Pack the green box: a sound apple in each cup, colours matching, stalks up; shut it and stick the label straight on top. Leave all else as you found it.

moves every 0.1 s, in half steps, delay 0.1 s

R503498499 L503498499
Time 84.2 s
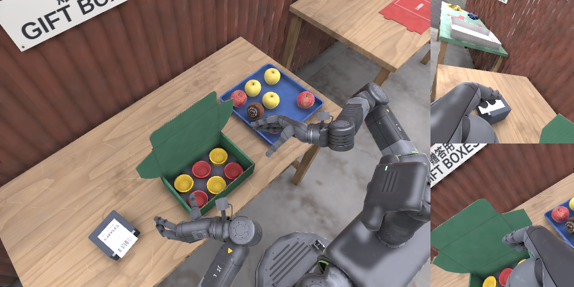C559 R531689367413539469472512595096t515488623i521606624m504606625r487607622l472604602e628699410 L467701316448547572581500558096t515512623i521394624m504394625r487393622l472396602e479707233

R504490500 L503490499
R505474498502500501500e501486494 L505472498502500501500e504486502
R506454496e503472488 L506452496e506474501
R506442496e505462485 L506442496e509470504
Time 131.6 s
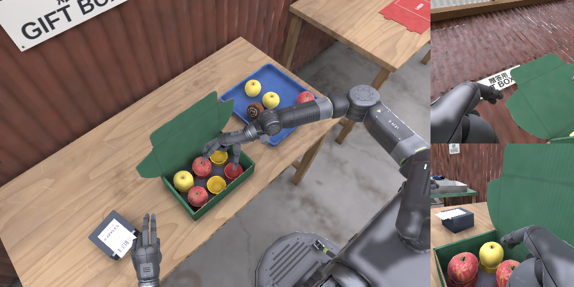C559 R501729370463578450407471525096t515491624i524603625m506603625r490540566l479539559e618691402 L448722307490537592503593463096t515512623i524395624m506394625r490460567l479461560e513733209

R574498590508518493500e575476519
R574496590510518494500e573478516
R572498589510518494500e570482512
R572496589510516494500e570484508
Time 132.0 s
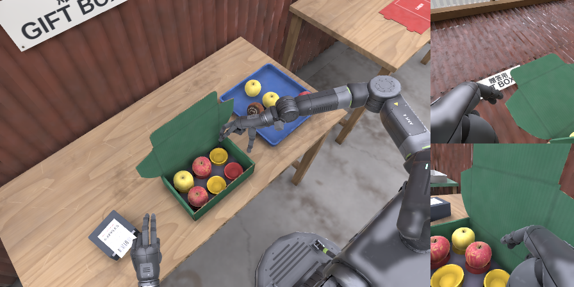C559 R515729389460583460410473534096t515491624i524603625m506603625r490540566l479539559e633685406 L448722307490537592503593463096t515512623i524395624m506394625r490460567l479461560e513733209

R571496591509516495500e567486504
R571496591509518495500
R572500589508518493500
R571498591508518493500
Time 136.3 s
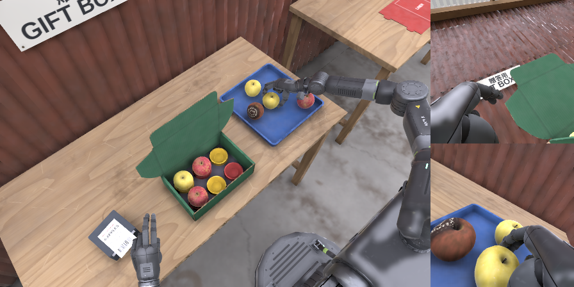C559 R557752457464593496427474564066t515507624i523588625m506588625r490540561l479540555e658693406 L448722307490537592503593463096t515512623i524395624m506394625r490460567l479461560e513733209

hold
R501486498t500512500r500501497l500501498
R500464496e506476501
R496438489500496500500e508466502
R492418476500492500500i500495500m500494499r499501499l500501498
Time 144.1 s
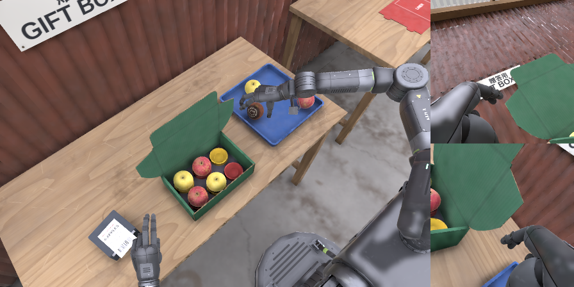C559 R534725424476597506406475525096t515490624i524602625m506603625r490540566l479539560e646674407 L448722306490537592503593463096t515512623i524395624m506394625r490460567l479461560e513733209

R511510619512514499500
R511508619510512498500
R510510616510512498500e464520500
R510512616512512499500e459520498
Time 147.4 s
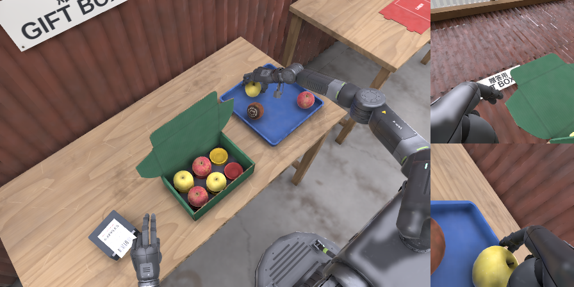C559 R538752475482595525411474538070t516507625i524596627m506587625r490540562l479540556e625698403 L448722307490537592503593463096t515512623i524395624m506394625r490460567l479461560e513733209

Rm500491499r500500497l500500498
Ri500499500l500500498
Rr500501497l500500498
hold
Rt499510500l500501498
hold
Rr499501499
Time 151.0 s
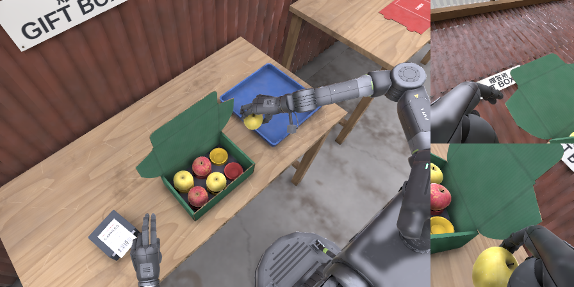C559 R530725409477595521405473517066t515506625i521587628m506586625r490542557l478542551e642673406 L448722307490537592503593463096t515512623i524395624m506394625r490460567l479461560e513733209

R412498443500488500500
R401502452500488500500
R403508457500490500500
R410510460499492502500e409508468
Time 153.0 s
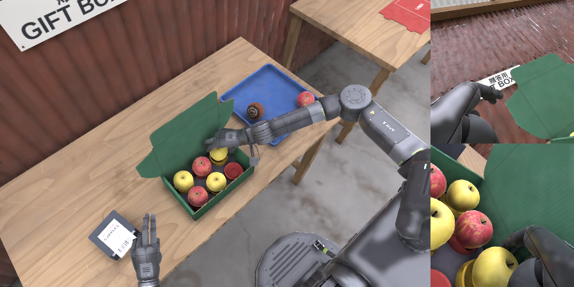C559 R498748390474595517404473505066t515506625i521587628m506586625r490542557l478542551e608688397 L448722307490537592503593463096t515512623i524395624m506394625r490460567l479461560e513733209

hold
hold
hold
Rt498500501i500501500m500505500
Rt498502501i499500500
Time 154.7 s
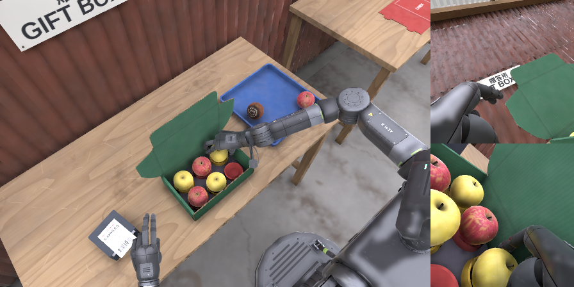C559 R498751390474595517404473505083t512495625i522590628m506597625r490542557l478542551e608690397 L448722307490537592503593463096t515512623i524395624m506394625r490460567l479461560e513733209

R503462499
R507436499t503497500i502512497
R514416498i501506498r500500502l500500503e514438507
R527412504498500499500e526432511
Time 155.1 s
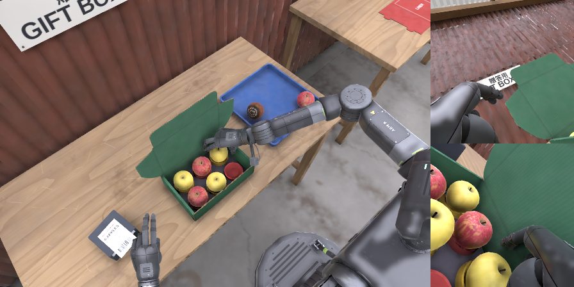C559 R498745390474595517404473505095t514491624i523600626m506603625r490540566l479539558e609686398 L448722307490537592503593463096t515512623i524395624m506394625r490460567l479461560e513733209

R546422516495500497500e541440516
R568448534494500495500
R584470550493498496500
R594490562493498496500
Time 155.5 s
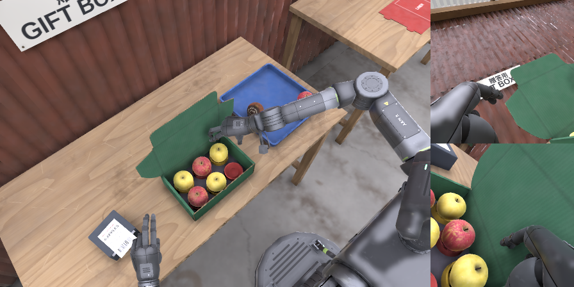C559 R506730393476596515403475506096t515491624i523599626m506603625r490540566l479539559e617675401 L448722306490537592503593463096t515512623i524395624m506394625r490460567l479461560e513733209

R598498568493500496500e594492522
R598500568493500496500e595494515
R599500571493500496500e593496510
R599502571493498496500e589504506
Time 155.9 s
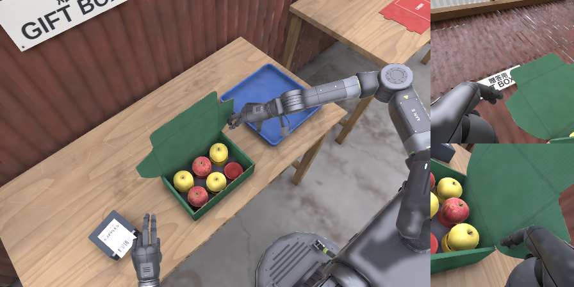C559 R525729406478597511403477507096t515490624i523599626m506603625r490540566l479539559e636673406 L448722307490537592503593463096t515512623i524395624m506394625r490460567l479461560e513733209

R597500570493498496500
R599500571493500496500
R597502570493500496500
R597502570493498496500
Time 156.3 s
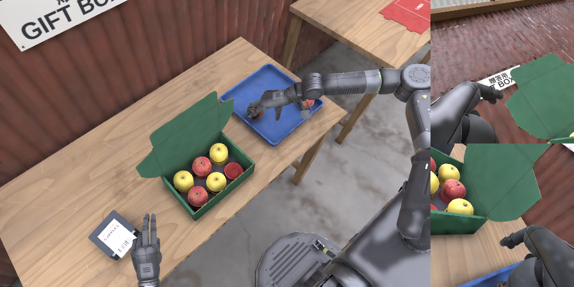C559 R544730420480598506402479507096t515490624i523599626m506603625r490540566l479539559e654675406 L448722307490537592503593463096t515512623i524395624m506394625r490460567l479461560e513733209

R597502570495498497500e563518489
R599500571495500496500
R599502571494500495500
R597502570493498496500
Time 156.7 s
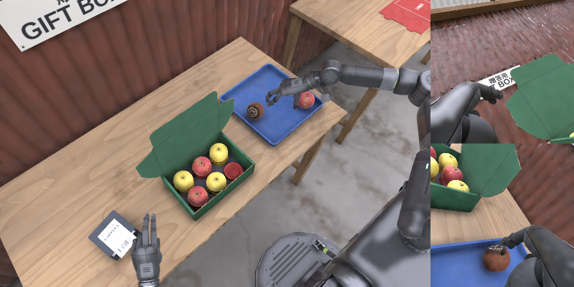C559 R564730434482598501402482508096t515490624i523599626m506603625r490540566l479539559e668680404 L448722307490537592503593463096t515512623i524395624m506394625r490460567l479461560e513733209

R597504570493498496500
R595506569493500496500
R591508565495500497500e516504495
R576510553495500497500
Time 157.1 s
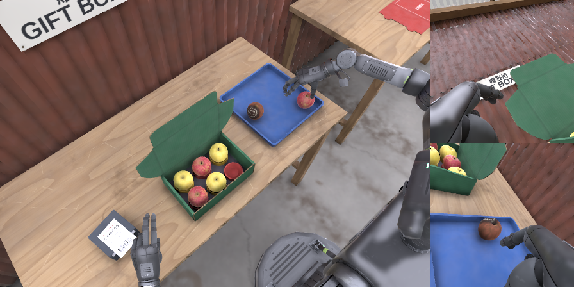C559 R583731448484599496402484508096t515490624i523599626m506603625r490540566l479539559e675684402 L448722307490537592503593463096t515512623i524395624m506394625r490460567l479461560e513733209

R555506538
R532506520
R513502509
hold
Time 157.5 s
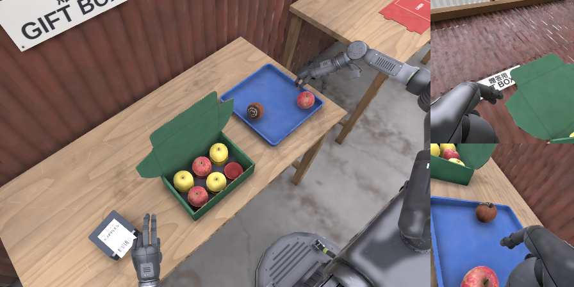C559 R595733456485599493401485508096t515490624i523599626m506603625r490540566l479539559e676684401 L448722307490537592503593463096t515512623i524395624m506394625r490460567l479461560e513733209

hold
hold
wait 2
R498498499
hold
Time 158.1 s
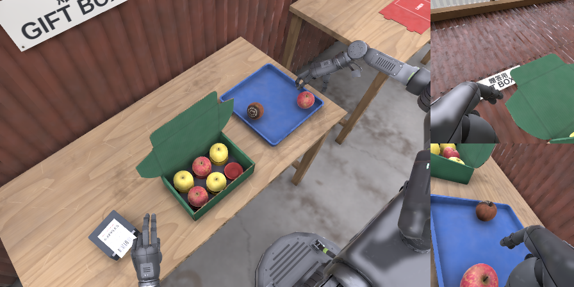C559 R595733456485599494401486508096t515490624i523599626m506603625r490540566l479539559e676684401 L448722307490537592503593463096t515512623i524395624m506394625r490460567l479461560e513733209

hold
hold
R501520498t500506501i501501499m500495500
R500544500
R502564501t500506500m500495500
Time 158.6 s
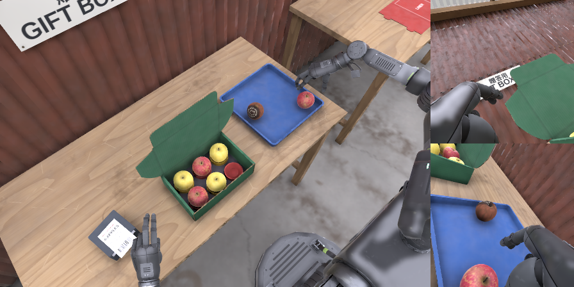C559 R595734456485599494401486508094t515491624i523598627m506603625r490540566l479539559e676685402 L448722307490537592503593463096t515512623i524395624m506394625r490460567l479461560e513733209

R502568501t500504500m500495500
R500562500t500503499m500495500
R500550500t500504500i500505498m500495500
R500532500t500504500i500508498m500495500
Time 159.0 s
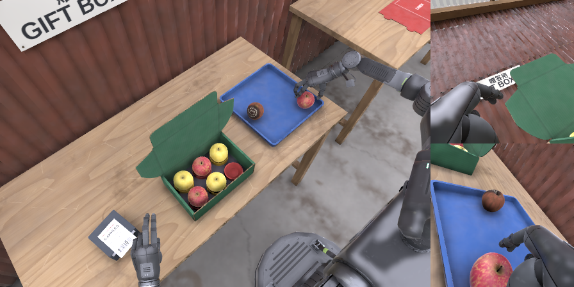C559 R595747456485599493401486508082t515499625i524596627m506596625r490540566l479539559e674690402 L448722307490538592503593463096t515512623i524395624m506394625r490460567l479461560e513733209

R503516499t500506500m500495500
Ri500507498m500495500
R501500498t500505500m500495500
Rt500505500m500495500e498492504
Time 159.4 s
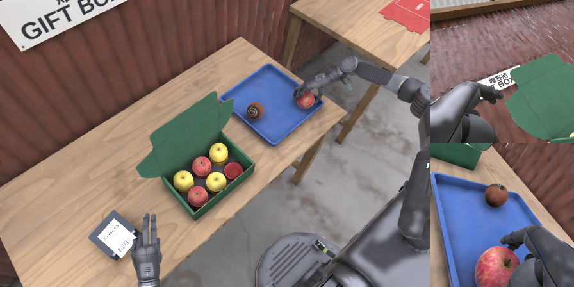C559 R595752456485599494401486508077t515504624i524603625m506590625r490540566l479539559e674692402 L448722307490537592503593463096t515512623i524395624m506394625r490460567l479461560e513733209

Rt500504500i500498500m500499500
Rt500509500i500496501m500497499r500501498l500500498
Rt500512500i500495501m500495499r500500497l501500497
Ri500496501
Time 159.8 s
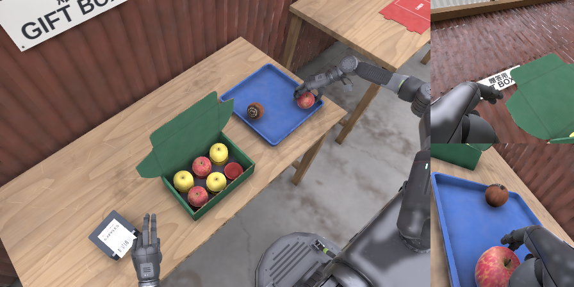C559 R595752456485599494401486508074t516506624i524601625m506589625r490540565l479539559e674691402 L448722307490537592503593463096t515512623i524395624m506394625r490460567l479461560e512733209

Rt500511500i500496502m500491500r500500497l501501497
R500498500r500500497
Rl500500498
Rr500500497l500500498
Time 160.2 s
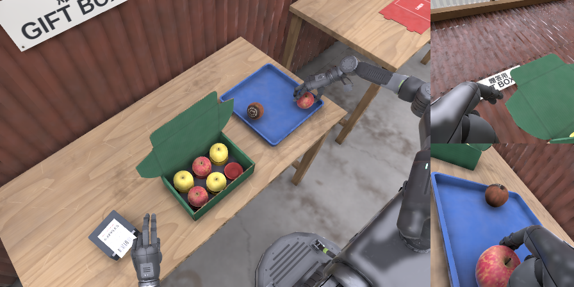C559 R595752456485599494401486508069t516508625i523596627m506590626r490540561l479540555e674691402 L448722307490537592503593463096t515512623i524395624m506394625r490460567l479461560e512733209

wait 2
Rt499510499i498503499r500501498l500500498
Ri499499500m500491499
hold
Rt499510500i500501500m500493500
Ri500504499m500494499
Rt500511500
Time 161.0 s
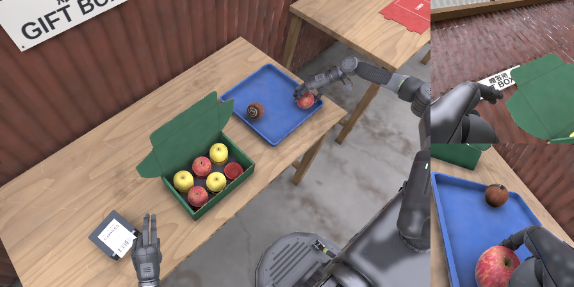C559 R595752456485599494401486508068t515508624i522593628m506590626r490541557l478540552e674691402 L448722307490537592503593463096t515512623i524395624m506394625r490460567l479461560e512733209

Ri500502500m500493499
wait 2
Ri499502499
Ri500494501
Ri502494501
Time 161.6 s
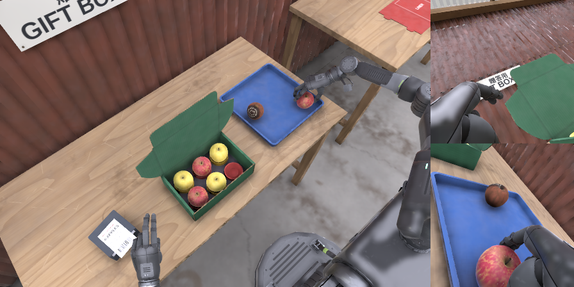C559 R595752456485599494401486508069t515509625i522596627m506590625r490541557l478540552e674691402 L448722307490537592503593463096t515512623i524395624m506394625r490460567l479461560e512733209

hold
Ri502494501
Ri502494501m500494500
hold
hold
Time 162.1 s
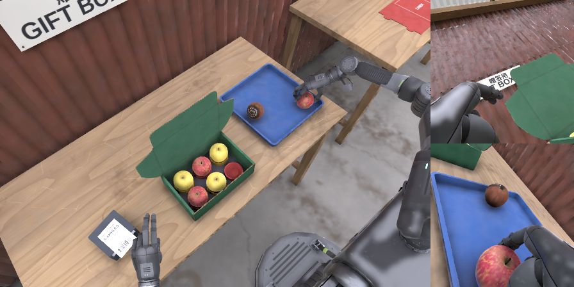C559 R595752456485599494401486508067t515509625i524591628m506590625r490541557l478540552e674691402 L448722307490537592503593463096t515512623i524395624m506394625r490460567l479461560e512733209

hold
R499476497
R496452494
R486426487500500500500
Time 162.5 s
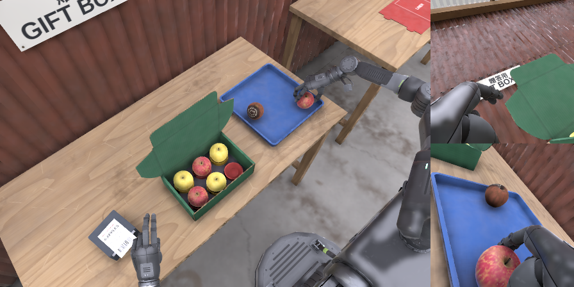C559 R595751456485599494401486508067t515509625i526590628m506590626r490541557l478540552e674691402 L448722307490538592503593463096t515512623i524395624m506394625r490460567l479461560e512733209

R476414472
R460408458
R450414448e503462499
R439430439
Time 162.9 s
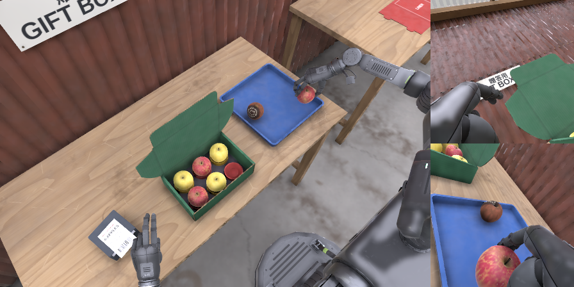C559 R591736451485599494401486508067t515509625i526590628m506590626r490541557l478540552e676685402 L448722307490537592503593463096t515512623i524395624m506394625r490460567l479461560e512733209

R433452432
R428476424
R423488420e473484509
R418496417e466480510
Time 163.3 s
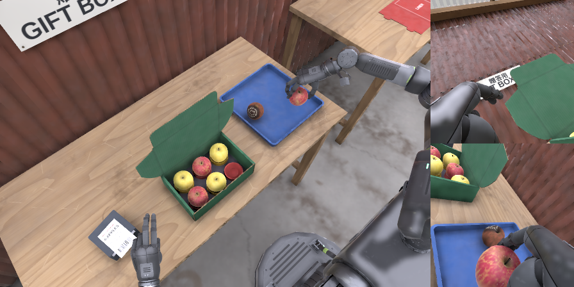C559 R578726438486599494401486508067t515509625i526590628m506590626r490541557l478540552e674680402 L448722307490537592503593463096t515512623i524395624m506394625r490460567l479461560e513733209

R418496417
R419496416
R419498416
R420498418e439478510
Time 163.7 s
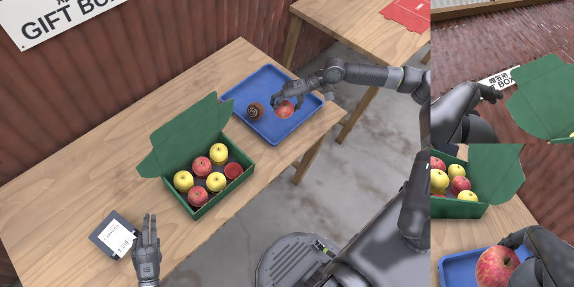C559 R561725422486599494401486508067t515509625i526590628m506590626r490541557l478540552e666677404 L448722307490537592503593463096t515512623i524395624m506394625r490460567l479461560e513733209

R420498418e429470508
R422496419
R422494419
R422498417
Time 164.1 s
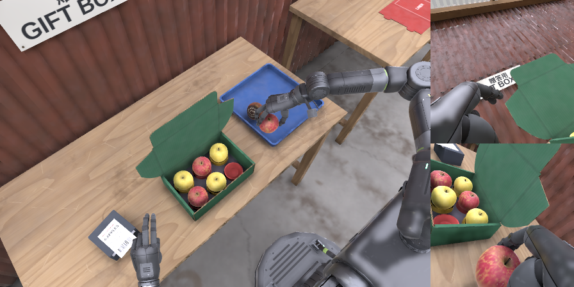C559 R544725405486599494401486508067t515509625i526590628m506590626r490541557l478540552e653672406 L448722307490537592503593463096t515512623i524395624m506394625r490460567l479461560e513733209

R420496418e412476493
R422498419e404480486
R423502420e404486482
R426508424e408496479
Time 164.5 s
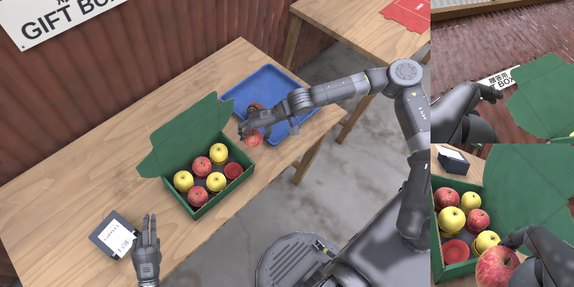C559 R528726389486599494401486508067t515509625i526590628m506590626r490541557l478540552e635668405 L448722307490537592503593463096t515512623i524395624m506394625r490460567l479461560e513733209

R434514430e418500477
R450512448
R468506464
R488506483
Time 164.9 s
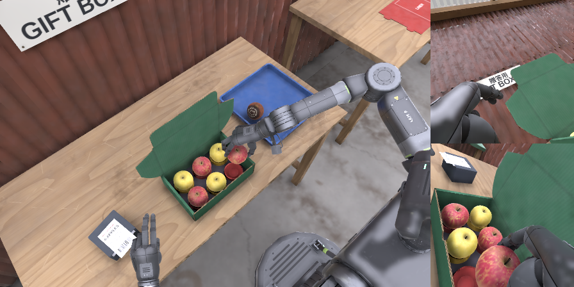C559 R514728375486599494401486508067t515509625i526590628m506590626r490541557l478540552e619667401 L448722307490537592503593463096t515512623i524395624m506394625r490460567l479461560e513733209

hold
hold
hold
hold
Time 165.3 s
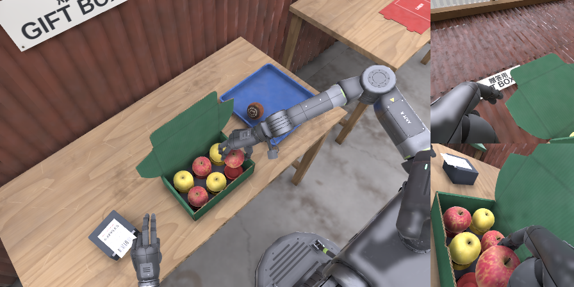C559 R512729373486599494401486508067t515509625i526590628m506590626r490541557l478540552e616668400 L448722307490537592503593463096t515512623i524395624m506394625r490460567l479461560e513733209

hold
hold
R504496502
hold
R504496500
R504496500
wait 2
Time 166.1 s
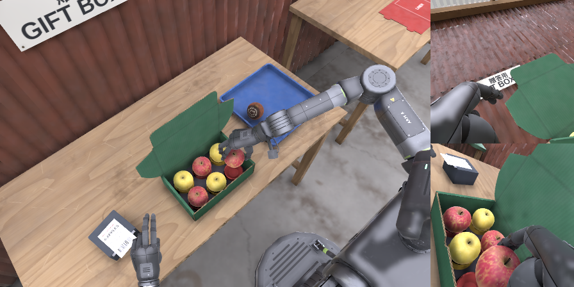C559 R512729373485599494401486508067t515509625i526590628m506590626r490541557l478540552e617668400 L448722307490537592503593463096t515512623i524395624m506394625r490460567l479461560e513733209

R503522499
R503548499
R503576499e484544501
R503582499e487546500
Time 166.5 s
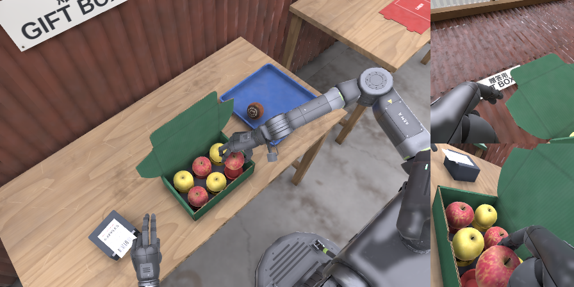C559 R512736373486599494401486508067t515509625i526590628m506590626r490541557l478540552e616671400 L448722307490537592503593463096t515512623i524395624m506394625r490460567l479461560e513733209

R504574497
R502554496
R503534499
R503516499
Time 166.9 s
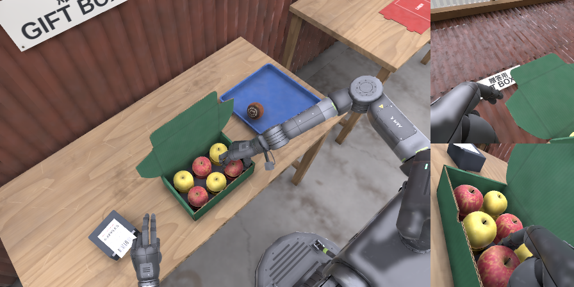C559 R512750373486599493401486508067t515509625i526590628m506590626r490541557l478540552e614680400 L448722307490537592503593463096t515512623i524395624m506394625r490460567l479461560e513733209

hold
hold
R502496501
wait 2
R503500499t500505500i500498500m500497500 Lt500495501i500506501m500505500
Rt501500500i500499500m500499500
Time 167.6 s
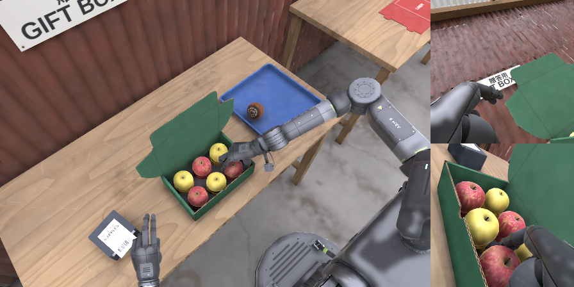C559 R512751373485599494401486508067t515509625i526590628m506590626r490541557l478540552e614682400 L448722307490537592503593463096t515512623i524395624m506394625r490460567l479461560e513733209

Rt500499500i500501500m500501500 Lt500496501m500505500
Rt500499500i500502500m500502500 Lt500495501i500502500m500501500
Rt500498500i500503500m500503500 Lt500498500i500501500m500502500
Rt500497500m500503500 Li500499500
